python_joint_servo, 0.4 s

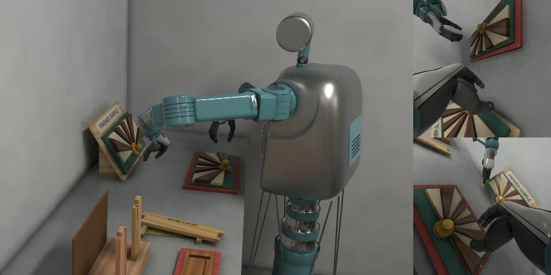R joints 52 40 -59 132 44 -77 29, 399 -76 888, -1 0 -100, 68 73 0, 44, tips 15 18 124, 24 76 125, 6 76 125. L joints 98 55 -111 96 117 -33 -91, 542 220 863, 48 -2 -88, 19 98 8, 26, tips 15 -18 124, 15 -75 126, 7 -44 74. Torso joints 272. Base. Camera -404 1533 1529, 45 -83 -34, -86 -50 7
right.servo_j([0.913, 0.701, -1.023, 2.304, 0.773, -1.352, 0.505])
right.gripper.move(0.044)
right.move_thumb(0.015, 0.018, 0.124)
right.move_index(0.024, 0.076, 0.125)
right.move_middle(0.006, 0.076, 0.125)
left.servo_j([1.706, 0.963, -1.943, 1.677, 2.042, -0.573, -1.584])
left.gripper.move(0.026)
left.move_thumb(0.015, -0.018, 0.124)
left.move_index(0.015, -0.075, 0.126)
left.move_middle(0.007, -0.044, 0.074)
torso.move(0.272)
base.move(0.000, 0.000, 0.000)

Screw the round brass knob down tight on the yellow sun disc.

right.servo_j([0.928, 0.771, -0.976, 2.221, 0.873, -1.271, 0.393])
right.move_thumb(0.015, 0.018, 0.125)
right.move_index(0.024, 0.077, 0.125)
